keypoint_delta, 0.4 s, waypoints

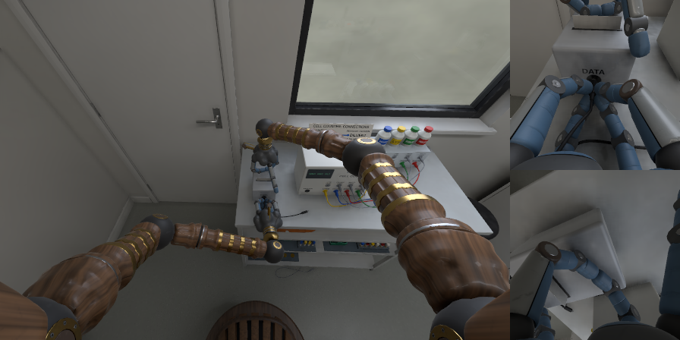R 52 831 682, 3 100 -2, 93 -2 36, 0, tips 0 -7 154, 136 0 166, 0 7 154, -142 0 161. L 50 880 521, -7 34 94, 70 -66 29, 5, tips 0 12 178, 18 0 177, -1 -12 179, -9 0 178. Base. Head 0 50. Camera 1754, 0 77 64, 100 0 0

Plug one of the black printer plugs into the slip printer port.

R502512499500499500500499500t500497505i491500506m500501503r512500509 L498500510496505498503498501t500478485i470501481m501534475r531500477 B500500500
